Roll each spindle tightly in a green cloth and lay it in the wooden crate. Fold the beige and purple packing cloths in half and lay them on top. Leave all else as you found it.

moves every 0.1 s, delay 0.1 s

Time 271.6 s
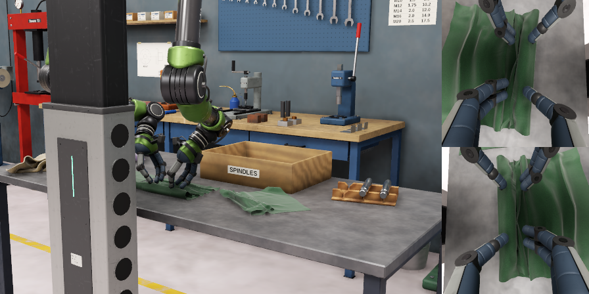C510 R466604681461590518560510580022t500480645i512520646m488520647e477521608 L447603697528590468440491421023t500520646i512481647m488480647e374521687

hold
R499499499499500501500t500495500i500504500m500504500 L500499499499500501500t500504500i500496500m500496500
R499499499497500502500t500493500i500506500m500506500 L499499498497500502500t500507500i500493500m500494500
R498500498496500503500t500494500 L498500497496500503500t500506500i500494500
R497501497496500503500 L497502496495500503500
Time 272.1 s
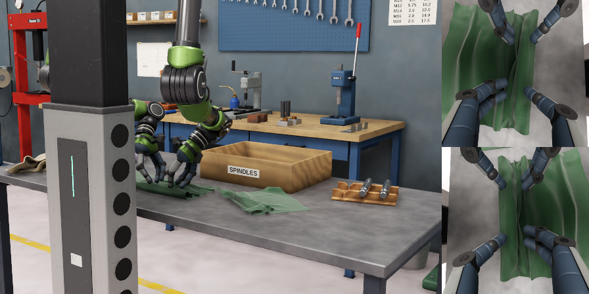C510 R466603680460590518560511580029t500476645i512522646m488522647e477521609 L446603697528590467440489421028t500523646i512478647m488478647e374521687

R496504495496500503500 L496504496496500503500
R496505495496500503500i500501500 L497505497496500503500
R497506497496500503500 L497506497497500503500
R498506498 L498505498497500502500
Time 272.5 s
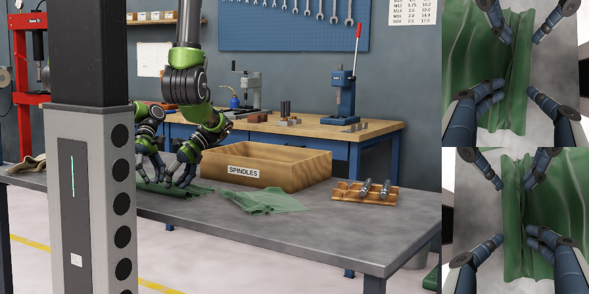C510 R465604679457589513559517579035t500473645i512526646m488526647e478521610 L445604695525589462440483421035t500527646i512474647m488475647e376521688

R499504499498500502500
L499502499499500501500
Lm500499500
hold
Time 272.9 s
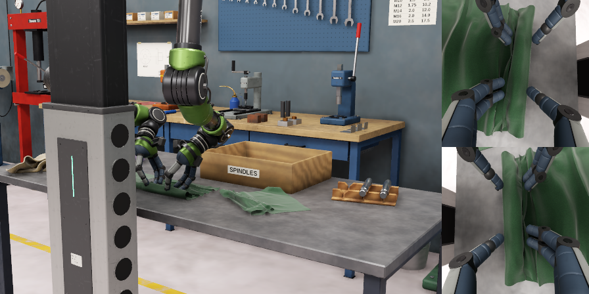C510 R464606679455589511559520578036t500473645i512526647m488526647e478522612 L445605695523589460441480422035t500527646i512474647m488475647e377522689

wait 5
Rt500501500i500499500m500499500 Lt500499500i500501500m500501500
R499500498499500501500t500505500i500495500m500495500 L499500499498500501500t500495500i500505500m500505500
R498500497497500502500 L498500498497500502500
R498501497496500502500t500505500i500495500m500495500 L498501497496500503500t500495500i500505500m500505500
